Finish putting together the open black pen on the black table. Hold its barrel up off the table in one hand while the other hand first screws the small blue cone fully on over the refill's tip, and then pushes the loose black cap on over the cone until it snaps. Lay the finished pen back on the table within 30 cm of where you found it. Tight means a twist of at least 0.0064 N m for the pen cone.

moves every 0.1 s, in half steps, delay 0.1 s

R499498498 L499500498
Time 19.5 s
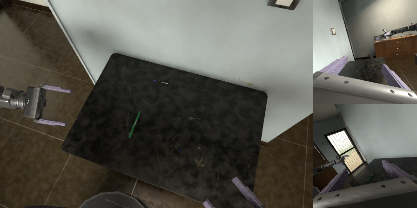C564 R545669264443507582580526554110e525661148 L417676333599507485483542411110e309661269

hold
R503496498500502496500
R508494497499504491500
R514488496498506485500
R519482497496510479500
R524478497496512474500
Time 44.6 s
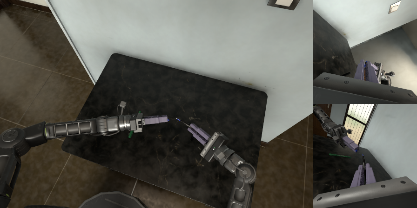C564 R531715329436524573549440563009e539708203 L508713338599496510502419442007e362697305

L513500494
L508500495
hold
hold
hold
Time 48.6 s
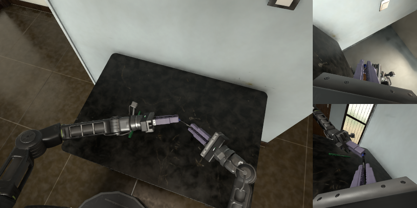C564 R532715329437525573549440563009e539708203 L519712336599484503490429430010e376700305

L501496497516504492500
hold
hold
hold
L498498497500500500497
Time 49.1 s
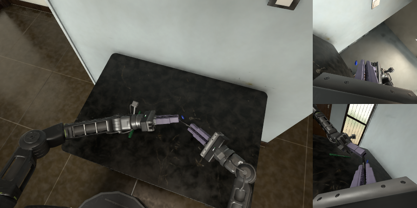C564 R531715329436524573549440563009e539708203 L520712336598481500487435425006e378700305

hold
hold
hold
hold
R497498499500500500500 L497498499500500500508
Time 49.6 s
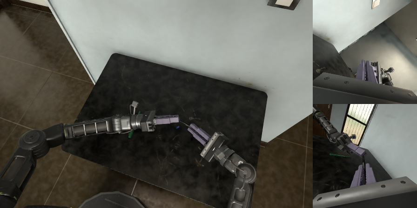C564 R531715329436524573549440563009e539708203 L520712336598481500487435425002e378700305

hold
hold
hold
L493496500500500500508
L488494503
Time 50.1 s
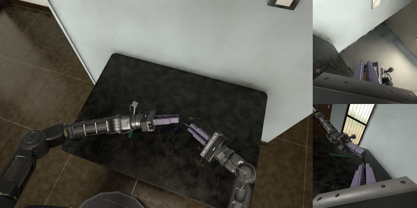C564 R531715329436524573549440563009e539708203 L519711336598481500487435425019e377700305

L481492507500500500505
L470488512
L462486515
L460486516
L470490512
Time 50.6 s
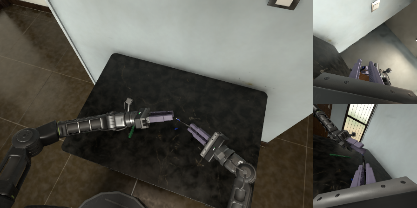C564 R531715329436524573549440563009e539708203 L511709340598481500487434426024e371697306

L486494504
L496498498502500499503
L499498498
L497498499
hold
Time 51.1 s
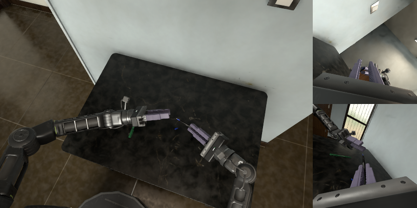C564 R531715329436524573549440563009e539708203 L510708341598481500487435425024e370696306

hold
hold
hold
R503496493498504501500 L499504498500498504500
R509494487497506502500 L501512497504494510500
R516492480496510505500 L502520496505488516500
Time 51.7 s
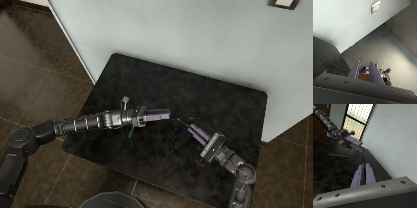C564 R533715328437525574551441563009e540707201 L510710341599484502491436424027e369696306

R522492474494516506500 L503530498507484522500
R528490470493518507500 L504534495510484527500
R529490467493518507500 L504536495511482529500
R529490467493520507500 L504536495511482529500
R529490467491520508500 L502536496511484529500
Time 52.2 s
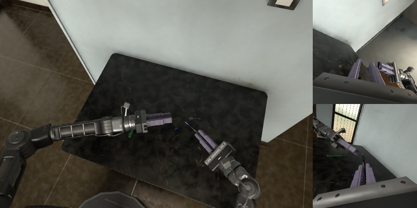C564 R540713320449526582565449556009e539706188 L512720340598508518519444419027e365702303

R529490467491518508500 L502534496509488530500
R530490469493518507500 L503530498508492531500
R528490470493518507500 L505526497507498533500
R527490471493518507500 L506524494505504535500
R521492477493514504500 L504522495504506536500
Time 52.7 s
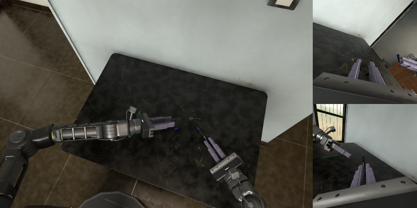C564 R549711312462530588578459547009e538702176 L514728339591535524537460417027e369693307

R511494484495510503500 L503520498504506536500
R505496492 L502520499504504536500
R500496496 L502518499504504536500
L502518499506506536500
L502516499506506536500
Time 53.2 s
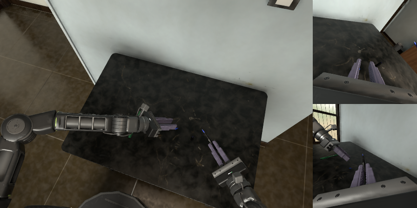C564 R551710309466531589580461545009e538700174 L515735339575562522544478413027e385665309

R497498499 L501518494504504536500
L501518494503504534500
L500518496504506533500
L500516496503506531500
L501510497503504524500
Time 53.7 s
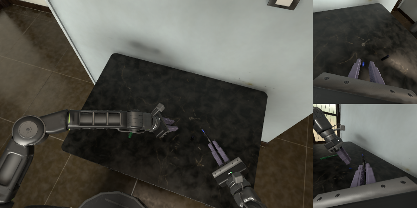C564 R551710309466531589580461545009e538700174 L516740339553582521544495410027e400662305

L500506496502502515500
L497502499
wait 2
L497498499500500500500
hold
R499498498500502500500 L499500498
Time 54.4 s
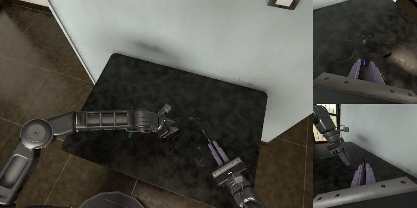C564 R551710309466531589580461545009e538700174 L516741338547586522543499410027e404662303

R498500497499506506500 L502504499499498503500
R500502496498512508500 L503510501497498507497
R504504491497520514500 L508516502496498509500
R504506488496524519500 L510522505496498512496
R504508488494526520500 L509524504494498513500
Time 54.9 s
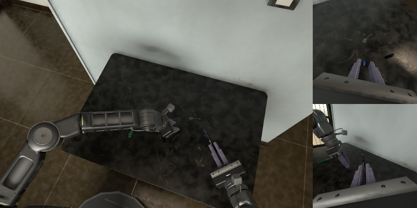C564 R552711308475530592590472534009e535699168 L518745339540589520544500410023e412666300

R505508490494526520500 L509524504495496510500
R502508489494526520500 L508518505496496509500
R502510489494528520500 L504514502
R504510488494528520500 L503510501499500503500
R504508488496526519500 L501508502
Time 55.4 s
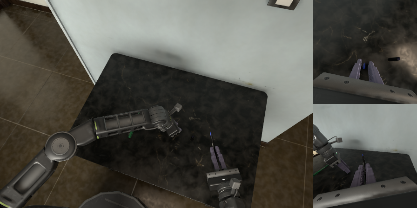C564 R554715305494533594599492510009e535686160 L520750340533593517546500411023e421672295

R502506489495520515500 L500504500
R499504491498514511500 L499502498
R500502496499508506500
hold
hold
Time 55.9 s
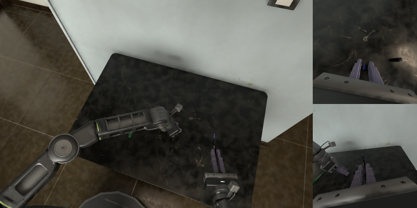C564 R555716303502535594600501498009e535673159 L520751340533593517546500411023e422673294

R497498499500500500500
L497498499502500499496
hold
hold
hold
L497498499500500500496
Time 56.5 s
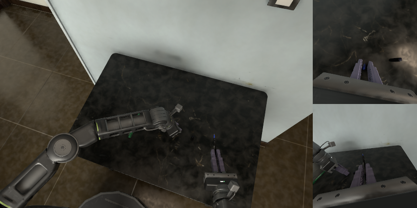C564 R555716304502535594600501498009e535673159 L520751340533593518546501411019e422673295

hold
L499498498500500500496
hold
L499498498500500500497
hold
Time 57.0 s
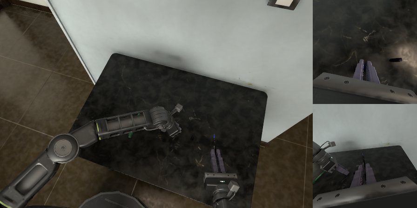C564 R555716304502535594600501498009e535673159 L521751340533593518546501411008e422673294

L496498498500500500497
hold
L497496499
L497486499
L496474498499500498500
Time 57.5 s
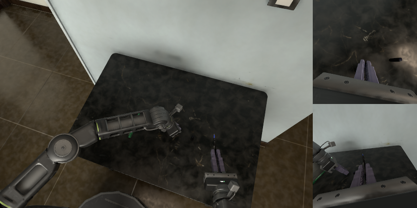C564 R555716304502535594600501498009e535673159 L520751340532593518546501411007e422672294

L495456496499498498500
L497442495500496496500
L505446492498492489500
L512458492495488482500
L523468492495484477500
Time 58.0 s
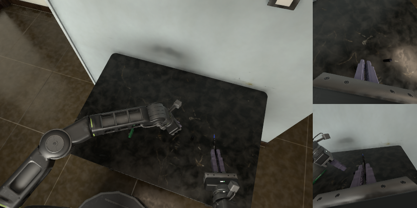C564 R555716304502535594600501498009e535673159 L521739339537591518550496414007e416665298

L528472492494482473500
L530474491495482470500
L526476493495480470500
L528476492493480471500
L528474492493480471500
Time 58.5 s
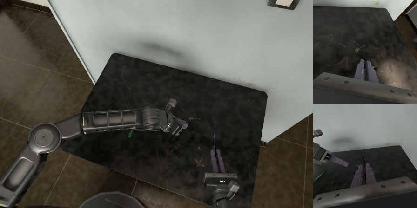C564 R555716304502535594600501498009e535673159 L529732337557579522562477425007e410662301

L528474492495480470500
L526474493495480470500
L526474493493482471500
L526474493493480471500
L525476491493480471500
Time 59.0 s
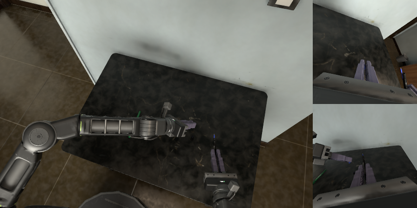C564 R555716304502535594600501498009e535673159 L538725336572563530565456438007e409657300

L525476491495480470500
L526474493495480470500
R497496499 L526472496495480470500
L526470496495480470500
L524472497495480470500
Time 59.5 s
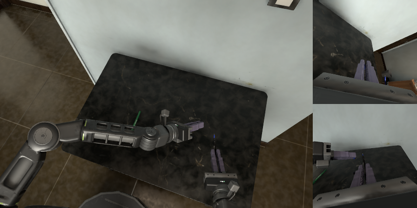C564 R555716304502535594600501498009e535673159 L545719333580544541560435453007e409670302

L524472497495480470500
L523472495495480470500
L520474494495480470500
L518478491496482472500
L513488483497486481500
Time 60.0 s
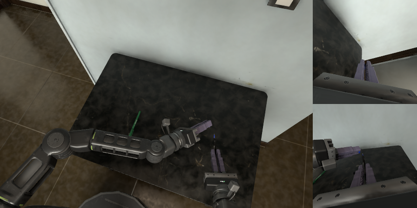C564 R555716304502535594600501498009e535673159 L552712332580524555547417468007e414685298

L507494477500492488500
L502498480501496494500
L499500484
L498502489
hold
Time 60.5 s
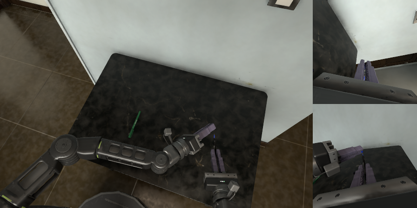C564 R555716304502535594600501498009e535673159 L554711327579519559542414471007e417688296

hold
hold
L498496497
L498494497
L500492496
L500492493
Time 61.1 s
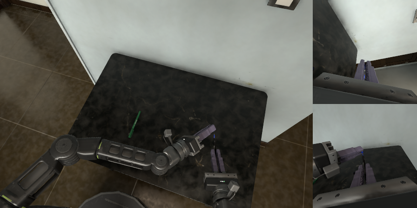C564 R555716304502535594600501498009e535673159 L554711327579519559542414471007e417688296

L498494494
L498496494
hold
L498498497
L496498498
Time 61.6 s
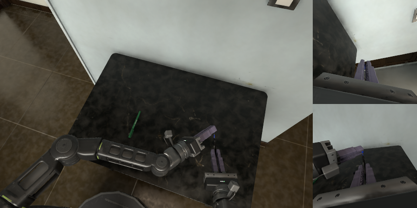C564 R555716304502535594600501498009e535673159 L555710326579519559542414471007e417687296

hold
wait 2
L498498497
hold
L498498494
L497500492
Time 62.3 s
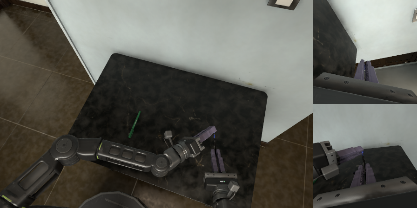C564 R555716304502535594600501498009e535673159 L554711325579519559542414471007e417688296

L497500492
L497500492
hold
L498498497
L498498497
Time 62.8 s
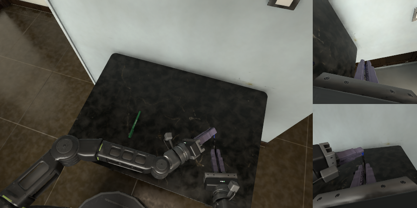C564 R555716304502535594600501498009e535673159 L555711323579519559542414471007e418688296

hold
hold
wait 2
L496498498
L497498495
L498498494
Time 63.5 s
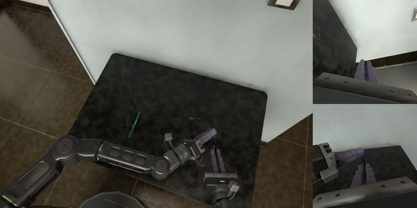C564 R555716304502535594600501498009e535673159 L554711323579519559542414471007e418688296

L498498494
L498496494
L498496494
L497496492
hold
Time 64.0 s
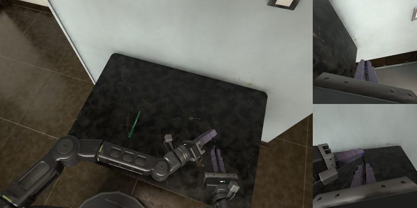C564 R555716303502534594600501498009e535673159 L555711321579519559542414471007e418688296

L497496495
L498496497
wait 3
L498496497
hold
L498494497
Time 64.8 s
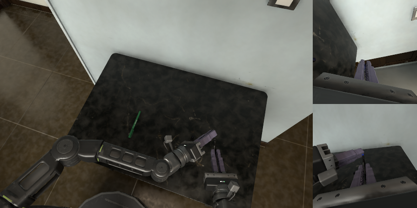C564 R555716303502534594600501498009e535673159 L555711321579519559542414471007e418688295

hold
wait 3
L498498497
L497500495
L498500494
L498500497
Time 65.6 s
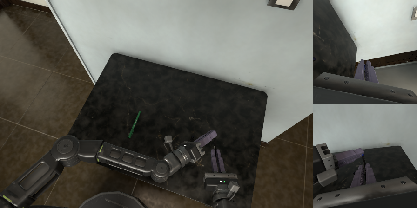C564 R555716303502534594600501498009e535673159 L554711320579519559542414471007e418688295

L498498497500500500510
L496498498
hold
hold
hold
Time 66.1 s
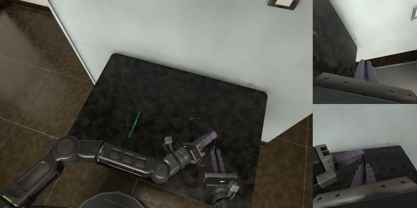C564 R555716304502535594600501498009e535673159 L554711320579519559542414471010e418688295

hold
L496498498
L490496492
L481494489
L470492483500504500500
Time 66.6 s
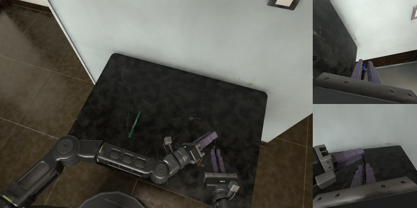C564 R555716304502535594600501498009e535673159 L553711319579519559542414471017e416688296

R496498500500498500500 L460492483500508500503
R490500506502494496500 L455496493502516503500
R484502512505488492500 L456500505503524505500
R477504517507480488500 L456504514502530506500
R472506523509474485500 L458506520502534506500
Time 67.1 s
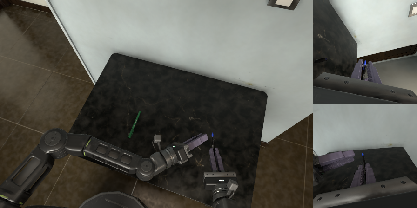C564 R552717306496533594600497505009e535687160 L542710317586520547540416464020e400686305

R468508525511470484500 L455506522504534507500
R467508526511470484500 L455506522504534507503
R466508524513470482500 L454506520503536508500
R466508524513470482500 L454506520503536508500
R467508526511470484500 L452506521502536506500
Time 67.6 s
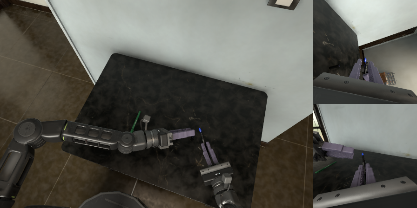C564 R544720313474525593593480531009e532709171 L530713323595526518531420449023e382675309

R468510525510470482500 L454506520503536505500
R467510523510470482500 L455506522504534507500
R467510523510470482500 L456506521503534508500
R467508523510470482500 L462508519503536508500e512490497
R469508522511472484500 L464510518504536507500
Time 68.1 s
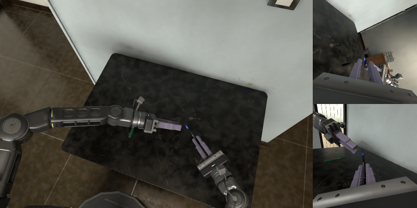C564 R535723320451522585575461553009e534715187 L518715330594532487518423439023e379668309

R471510521511472484500 L466512517504534507500
R472508520509474485500 L471510514503530505500
R478506514507480488500 L478506510500522504500
R485504507505488492500 L483504504500516504500
R492500503 L491500501501508502500
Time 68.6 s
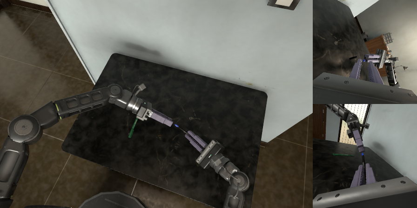C564 R529725325436522573555447565009e536715199 L511718334585537464505425434023e388671308

hold
R497498499499500498500
hold
L498500497500500500496
L502502496499502498500
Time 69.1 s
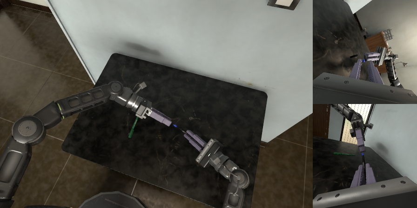C564 R528726325435523572554446565009e536714200 L510719334584538462504425434023e389671308

L508506495
L515508493499502498500
L517508494499502498500
L516508492499502498500
L513506491
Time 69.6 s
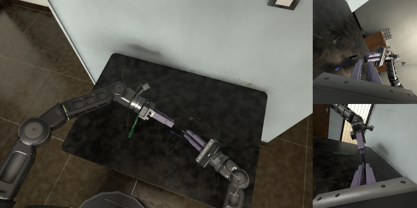C564 R528726325435523573554447565009e536714200 L514721333584536460502424435019e395675307

L511504491
L507502496
hold
hold
L498498497500500500496
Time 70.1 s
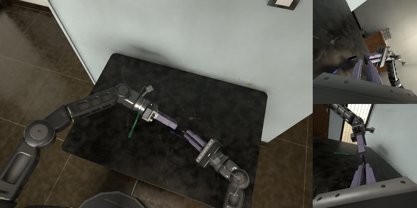C564 R528726325435523573554447565009e536714200 L517722332584536460501424435019e397676307

hold
hold
hold
hold
L497498499500500500496
hold
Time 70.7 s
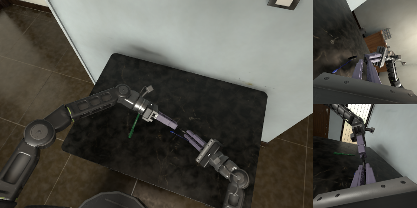C564 R528726325435523573554447565009e536714200 L517722332584536460501424435011e397675307

L496498498500500500497
hold
L497498499500500500497
hold
hold
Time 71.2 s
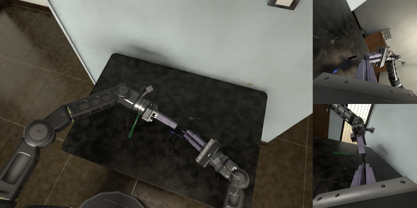C564 R528726325435523573554447565009e536714200 L517722332584536460502424435000e397675307

hold
L494496499
L489494502
L484492505
L481490507
L478488510
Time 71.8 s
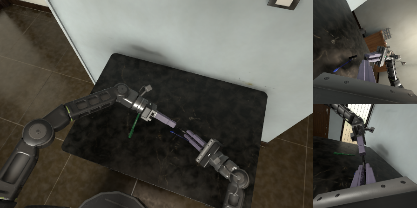C564 R528726325435523573554447565009e536715200 L515721333584536460502424435000e394674307

L477488508
L478490507
L483492506
L489494502
hold
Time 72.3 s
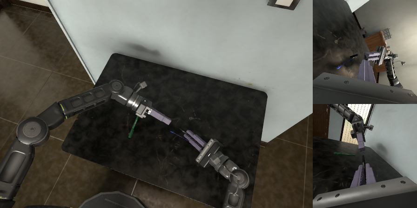C564 R528726325435523573554447565009e536715200 L510719335584536460502424435000e391673308

hold
L499502498504502500506
L501508497511506498508
L504516495518512498500
L504522495525516498509
